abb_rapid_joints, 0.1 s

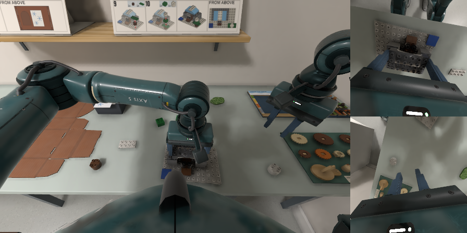R joints 108 71 -97 125 -80 95 -76, 357 -290 157, 1 -1 -100, 78 63 0, 35. L joints 88 10 -92 110 -92 88 -85, 324 -39 75, -1 -1 -100, 9 100 -1, 94. Torso joints 307. Base. Head 0 46. Camera 110 0 457, 70 0 -72, 0 -100 0
T_ROB_R: MoveAbsJ [108.0,71.4,-97.2,125.0,-80.4,95.1,-75.6], vmax, fine, tool0;
T_ROB_R: g_MoveTo 35.3;
T_ROB_L: MoveAbsJ [88.4,9.5,-92.2,109.6,-92.0,87.8,-84.8], vmax, fine, tool0;
T_ROB_L: g_MoveTo 94.3;
Set_torso [307.3];
Set_base [0.0,0.0,0.0];
Set_head [0.0,45.8];

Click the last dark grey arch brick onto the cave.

T_ROB_L: MoveAbsJ [87.8,9.5,-92.8,109.4,-92.8,87.3,-85.0], vmax, fine, tool0;
T_ROB_L: g_MoveTo 84.3;
Set_base [-0.1,-0.1,0.0];
